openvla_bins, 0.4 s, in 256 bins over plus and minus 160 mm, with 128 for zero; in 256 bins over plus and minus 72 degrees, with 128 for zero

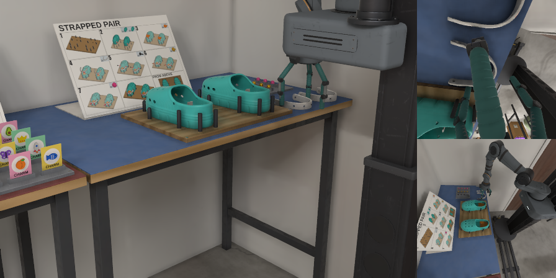R 302 -111 1691, 0 95 32, 99 -5 16, 128. Base. Camera 449, 0 -95 -32

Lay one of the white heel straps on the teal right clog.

128 129 129 128 128 128 255 128 128 128
